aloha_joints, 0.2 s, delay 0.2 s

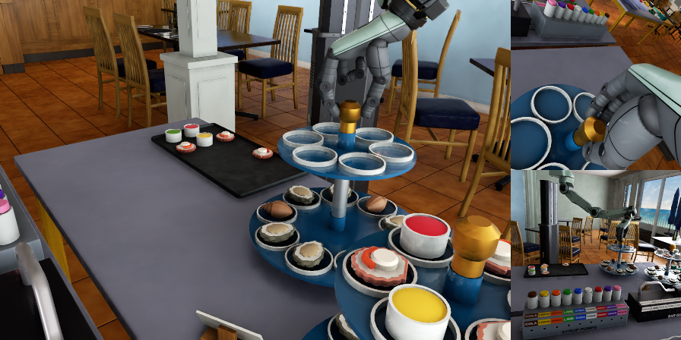R joints 11 55 49 -38 -110 94, 724 -255 296, 0 0 -100, -45 -89 0, 31, tips 14 30 148, 31 80 150, 8 81 150, -13 52 68. Torso joints 789. Base. Camera 1436 -491 517, -90 9 -43, 10 100 1
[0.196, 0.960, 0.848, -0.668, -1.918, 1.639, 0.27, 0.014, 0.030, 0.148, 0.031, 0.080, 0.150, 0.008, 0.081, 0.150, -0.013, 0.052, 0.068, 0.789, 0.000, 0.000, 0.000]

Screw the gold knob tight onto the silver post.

[0.199, 0.959, 0.851, -0.669, -1.920, 1.638, 0.30, 0.014, 0.028, 0.148, 0.031, 0.083, 0.150, 0.008, 0.084, 0.149, -0.013, 0.052, 0.068, 0.789, 0.000, 0.000, 0.000]
